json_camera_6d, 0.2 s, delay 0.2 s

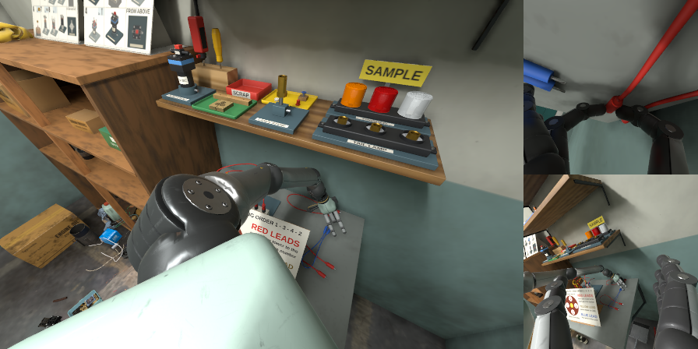R 418 243 83, 3 -63 78, 94 28 19, 126, tips 0 -75 145, 23 74 147, 0 74 147, -23 74 147. L 368 214 947, 56 67 49, 6 -62 78, 11, tips 0 16 128, 23 -102 129, 0 -13 131, -23 -102 130. Base. Head 61 43. Camera 810, 0 -73 -68
{"right": {"position": [0.418, 0.243, 0.083], "rotation": [0.342, -0.724, -0.600, 0.939, 0.283, 0.194], "gripper": 0.126, "thumb": [0.000, -0.075, 0.145], "index": [0.023, 0.074, 0.147], "middle": [0.000, 0.074, 0.147], "ring": [-0.023, 0.074, 0.147]}, "left": {"position": [0.368, 0.214, 0.947], "rotation": [-0.830, 0.408, 0.382, 0.055, -0.620, 0.783], "gripper": 0.011, "thumb": [0.000, 0.016, 0.128], "index": [0.023, -0.102, 0.129], "middle": [0.000, -0.013, 0.131], "ring": [-0.023, -0.102, 0.130]}, "base": [0.000, 0.000, 0.000], "head": [1.067, 0.752]}

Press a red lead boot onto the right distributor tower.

{"right": {"position": [0.419, 0.243, 0.084], "rotation": [0.342, -0.723, -0.600, 0.939, 0.283, 0.195], "gripper": 0.126, "thumb": [0.000, -0.075, 0.145], "index": [0.023, 0.074, 0.147], "middle": [0.000, 0.074, 0.147], "ring": [-0.023, 0.074, 0.147]}, "left": {"position": [0.369, 0.213, 0.944], "rotation": [-0.831, 0.407, 0.379, 0.060, -0.612, 0.789], "gripper": 0.000, "thumb": [0.000, 0.001, 0.118], "index": [0.023, -0.094, 0.136], "middle": [0.000, 0.011, 0.113], "ring": [-0.023, -0.093, 0.137]}, "base": [0.000, 0.000, 0.000], "head": [1.065, 0.751]}
